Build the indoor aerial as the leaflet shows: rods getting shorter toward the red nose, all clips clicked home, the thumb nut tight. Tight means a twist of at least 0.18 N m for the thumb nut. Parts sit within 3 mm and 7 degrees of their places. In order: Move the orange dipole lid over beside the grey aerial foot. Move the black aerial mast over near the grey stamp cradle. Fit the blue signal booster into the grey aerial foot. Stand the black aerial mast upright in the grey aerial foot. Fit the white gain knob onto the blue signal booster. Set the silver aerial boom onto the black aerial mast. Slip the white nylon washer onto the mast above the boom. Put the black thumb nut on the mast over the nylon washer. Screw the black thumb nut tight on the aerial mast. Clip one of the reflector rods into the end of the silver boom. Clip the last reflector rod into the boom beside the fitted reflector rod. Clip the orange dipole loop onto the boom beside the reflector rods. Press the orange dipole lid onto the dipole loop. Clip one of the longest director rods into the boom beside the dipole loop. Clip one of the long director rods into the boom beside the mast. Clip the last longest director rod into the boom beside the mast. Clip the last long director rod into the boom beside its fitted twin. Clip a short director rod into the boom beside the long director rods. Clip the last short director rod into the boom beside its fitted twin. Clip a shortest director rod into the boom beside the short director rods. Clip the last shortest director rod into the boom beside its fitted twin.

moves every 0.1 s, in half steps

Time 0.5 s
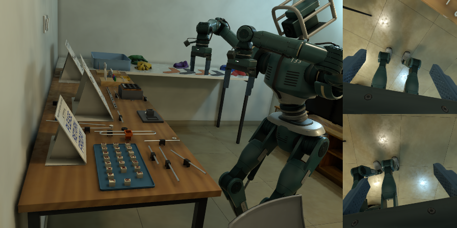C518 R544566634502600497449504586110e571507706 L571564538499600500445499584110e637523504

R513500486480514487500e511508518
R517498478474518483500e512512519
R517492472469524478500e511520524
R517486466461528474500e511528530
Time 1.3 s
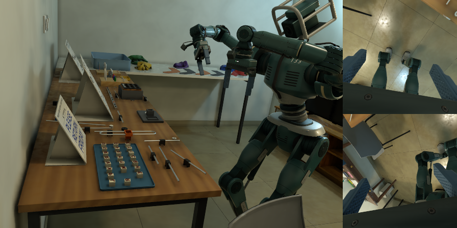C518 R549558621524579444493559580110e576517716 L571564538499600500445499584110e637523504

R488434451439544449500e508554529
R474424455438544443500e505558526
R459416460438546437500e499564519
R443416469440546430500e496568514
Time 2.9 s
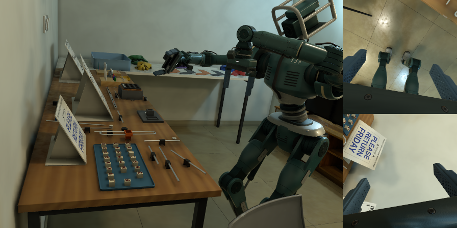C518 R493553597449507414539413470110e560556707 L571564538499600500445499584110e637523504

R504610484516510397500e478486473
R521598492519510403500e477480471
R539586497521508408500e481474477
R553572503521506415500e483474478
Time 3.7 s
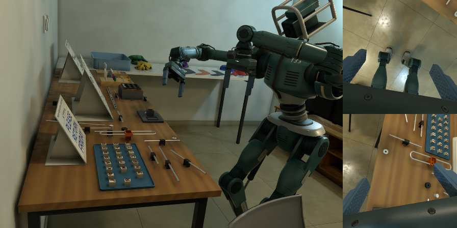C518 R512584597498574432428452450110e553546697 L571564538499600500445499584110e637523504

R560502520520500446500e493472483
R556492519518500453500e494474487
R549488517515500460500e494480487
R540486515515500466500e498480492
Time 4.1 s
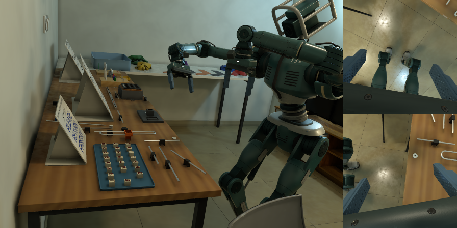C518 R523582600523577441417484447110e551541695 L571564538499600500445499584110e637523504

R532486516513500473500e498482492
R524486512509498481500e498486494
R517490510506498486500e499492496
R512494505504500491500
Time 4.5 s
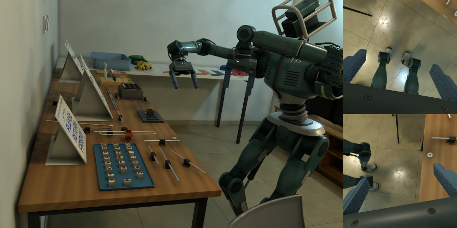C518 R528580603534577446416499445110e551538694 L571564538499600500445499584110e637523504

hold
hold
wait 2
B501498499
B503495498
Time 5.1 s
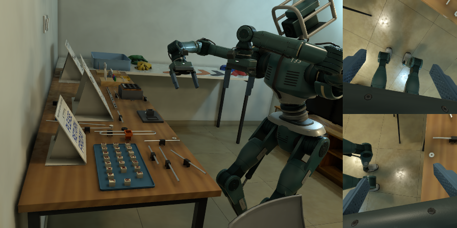C518 R528579603535577446416500446110e551538694 L571564538499600500445499584110e637523504

B506492498
B508489497
B510487496
B512484494
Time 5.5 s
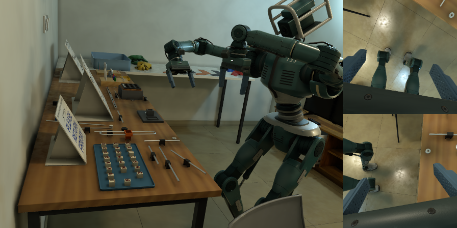C518 R523579606534577446416500446110e547538697 L566564541499600500446499584110e631523506

B514481494
B515479493
B517476492
B518474491
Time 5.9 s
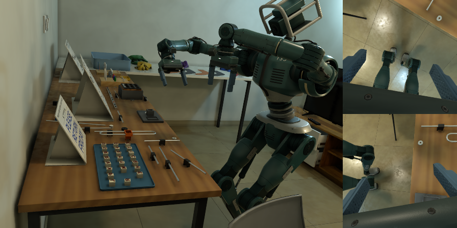C518 R513579613533577445414500448110e538538703 L554564547499600500448499585110e619523511

B520472491
B521470490
B523467489
B524466489
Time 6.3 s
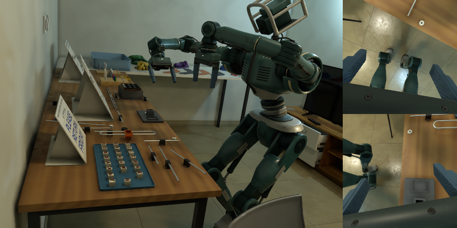C518 R499579623531577444413500451110e527538713 L538564556499600500450499587110e602523518

B526464489
B527463488
B527462487
B527461487
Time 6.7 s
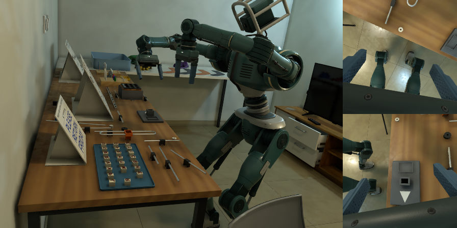C518 R481580636530577443411500454110e512538724 L518564567499600500453499589110e580523527

B528460487
B529459487
B530458486
B530458486
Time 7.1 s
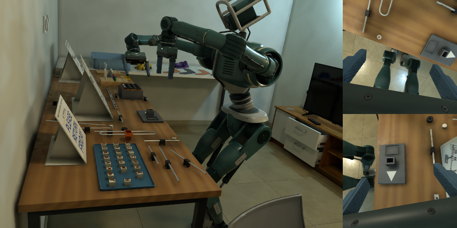C518 R463579651527577442410500457110e497538738 L497564581499600500457499590110e558523539

B530458486
B529458486
B529459486
B529459487
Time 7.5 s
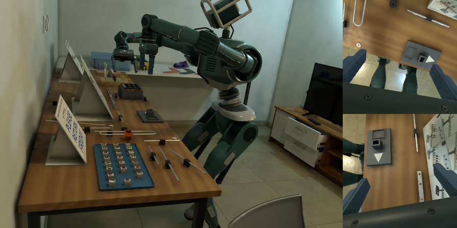C518 R444580667525576441408500461110e482538753 L475564596499600500461499592110e534523551

B528460487
B528461487
B527462487
B526463488
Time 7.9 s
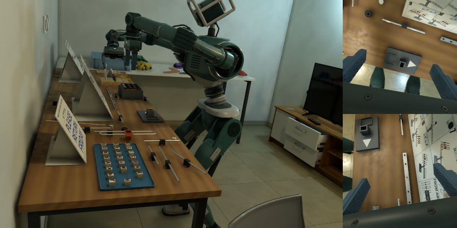C518 R427579683523576440406500465110e469538767 L456564611499600500464499593110e513523563

B525465489
B524467489
B523468490
B521470490
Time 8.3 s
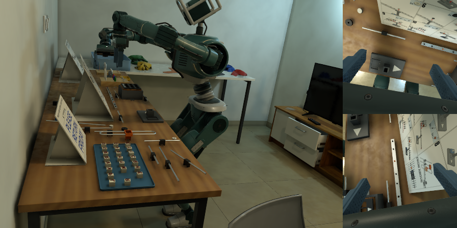C518 R415579695521576439406500467110e457538780 L441564622499600500467499594110e495523575

B519472491
B518475492
B516477493
B515480493
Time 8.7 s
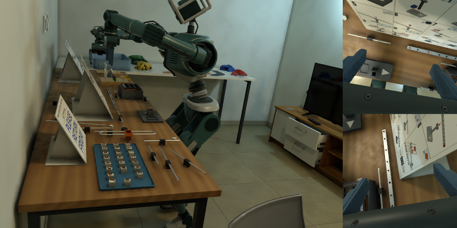C518 R403579708519576439405500470110e449538790 L427564634499600500470499595110e482523584

B513482494
B511485495
B509488496
B507491497
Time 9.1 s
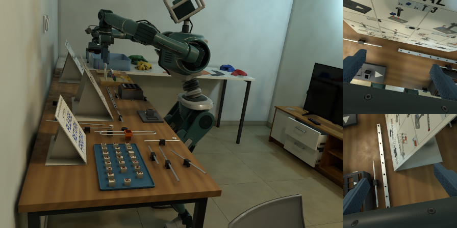C518 R397580715518576438404500471110e444538796 L420564641499600500471499596110e474523590

B505493498
hold
B501498499
hold
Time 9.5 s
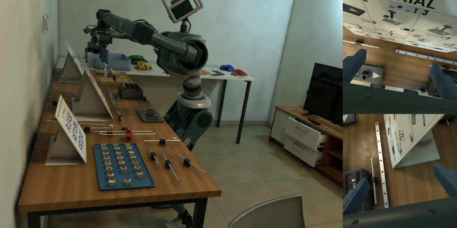C518 R395579717518576438404500472110e443538798 L418564643499600500471499596110e471523591

hold
hold
hold
R479500494
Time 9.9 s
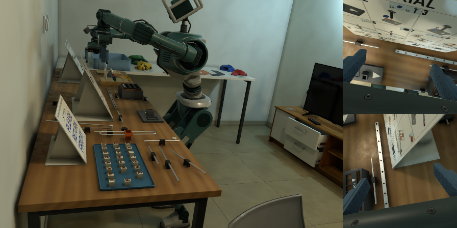C518 R395579717518577438404500472110e443538798 L418564643499600500471499596110e471523591

R457502488
R431502478
R413502473
R404502472500498500500e441498407
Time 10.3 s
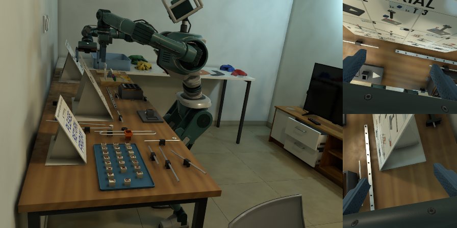C518 R380580713519576438404500471110e434538787 L418564643499600500471499596110e471523591

R406504471e447500399
R422502477e461502409
R445502483
R471500492
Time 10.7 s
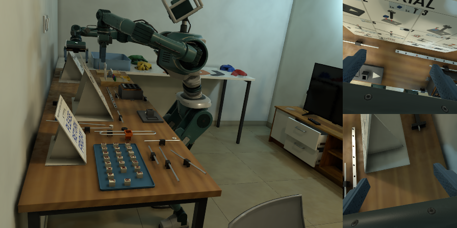C518 R365580709519576438404500471110e425539769 L418564643499600500471499596110e471523591

hold
hold
hold
B499501498
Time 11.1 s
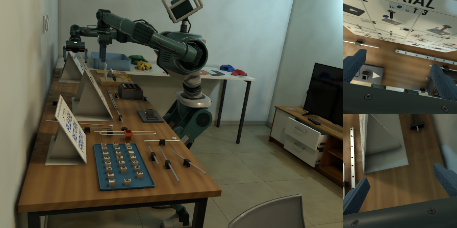C518 R365580708519576438404500471110e425539767 L418564643499600500472499596110e471523591

B497505492
B495510482
B492516472
B489521463
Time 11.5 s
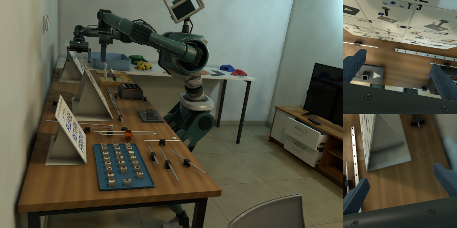C518 R370580714515576437403500477110e431539769 L419564646499600500477499597110e470523591

B487526456
B486529449
B484533443
B483536437
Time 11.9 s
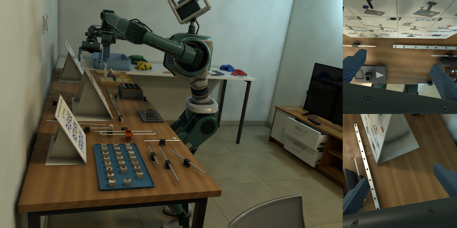C518 R382580726507576436401500490110e452539772 L421564651499600500490499600110e464523591

B482538434
B482539432
B481539432
B482539432
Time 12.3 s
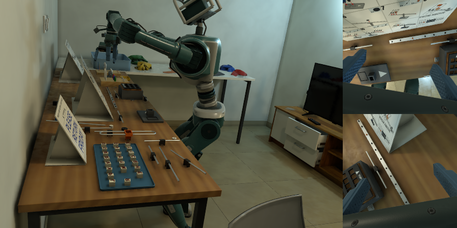C518 R405580741492576436401500512110e480539771 L427564660499600501512499599110e457523591

B482537435
B483535438
B484532443
B486529449
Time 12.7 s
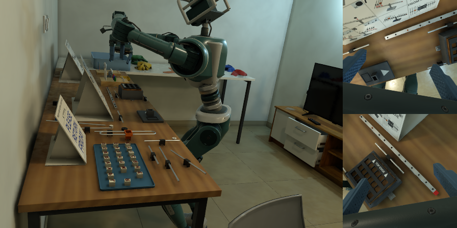C518 R426580750481576438404500529110e506539766 L434564666499600501530499595110e450523593

B488525457
B490520465
B492515474
B495509483
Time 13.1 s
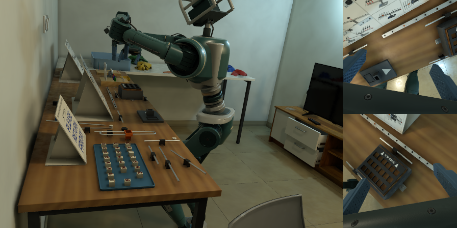C518 R438580753475576440408500538110e520539760 L437564668499600501539499592110e446523595

B498504492
hold
hold
hold
hold
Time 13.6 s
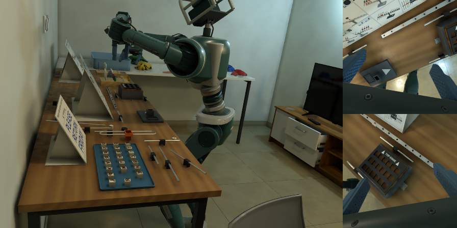C518 R438580753475576441408500539110e522539760 L437564669500600501539499592110e446523595

hold
L506502505501500498500
L514504513507500494500
L523506520513500488500e498506499
L534508530518500482500e498506494
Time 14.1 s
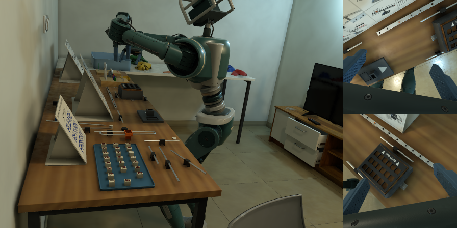C518 R438580753475576441408500539110e522539760 L439565670502600504539495592110e445524595

L544508537522500475500e497510497
L555506546525498470500e496514495
L561498553529494464500e495516497
L569488559534492459500e494520495
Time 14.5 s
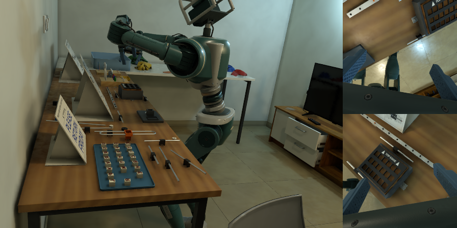C518 R438580753475576441408500539110e522539760 L451566680524594523534470589110e445526594

L574476562536488452500e495522489
L575464564539484447500e495524489
L569448565539478441500e494528487
L559434566537472435500e494530487
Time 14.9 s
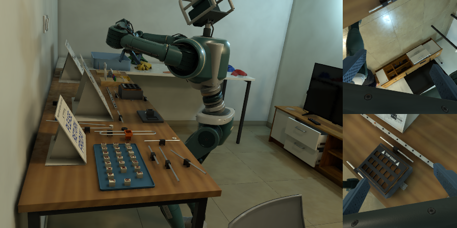C518 R438580753475576441408500539110e522539760 L466559694551570550506439579110e444531592

L544422564534468430500e495532489
L526414559531464426500e495534491
L501412554528458423500e496534487
L476416547523454420500e497528484
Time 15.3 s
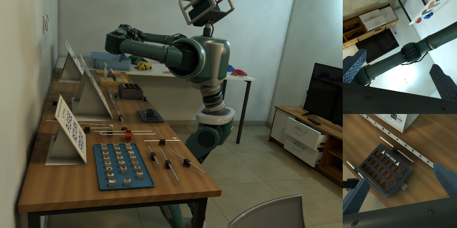C518 R438580753475576441408500539110e522539760 L471542706559526576453434559110e443537590

L455426538519452422500e498528480
L439442528512450428500e499522484
L430460518506450434500e500518479
L429484508498450442500e501512475
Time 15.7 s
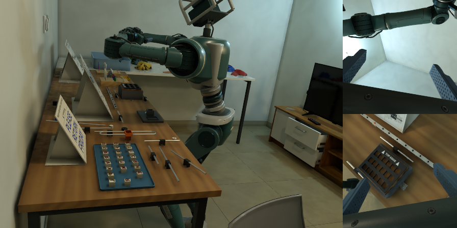C518 R438580753475576441408500539110e522539760 L460529713532492594410467528110e442542586

L436506496491452455500
L449530484482454466500e503496468
L461548474472458475500e504490472
L475568466463464480500e505490474
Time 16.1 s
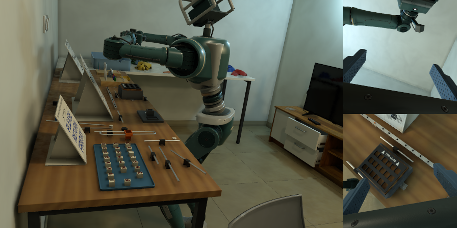C518 R438580753475576441408500539110e522539760 L449535709498500600400494498110e443541580

L490582457456472484500e505492474
L502594449452478485500e505492476
L514596440448484486500e506490477
L522594433447488489500e505486476
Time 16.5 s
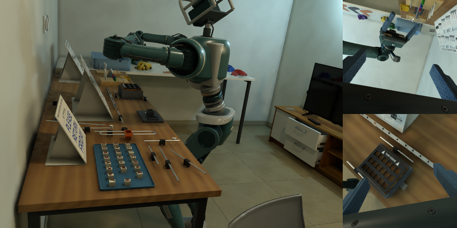C518 R438580753475576440408500539110e522539760 L449553699483534592402502481110e444540574

L531588428447494490500e505490482
L536582429452498491500e505490482
L538572431456502492500e505490482
L535560434458504493500e504492484
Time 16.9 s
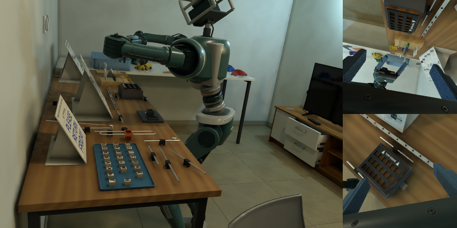C518 R438580753475576441408500539110e522539760 L456571683484565574402501478110e445538570

L533546440465506494500e504496491
L529536450472506496500e502500491
L522528460478504496500
L515518473484504496500
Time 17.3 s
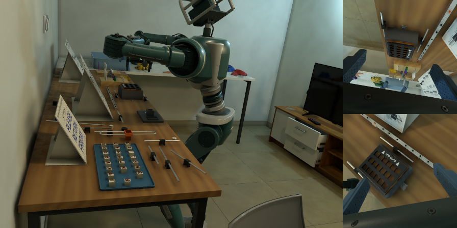C518 R438580753475576441408500539110e522539760 L462579672489580559402500482110e446538568

L506508486
L503502495
hold
hold
hold
